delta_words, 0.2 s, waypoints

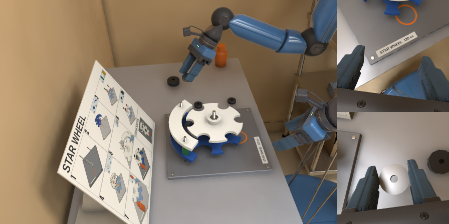R 23 660 982, -56 80 -22, -37 -1 93, 43. L 274 644 637, -52 77 37, 58 0 81, 80. Base. Camera 1611, -4 65 76, 100 7 0

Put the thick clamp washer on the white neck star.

R right 14 up 17 near 52 ccw 6 close 10 L right 0 B500500500
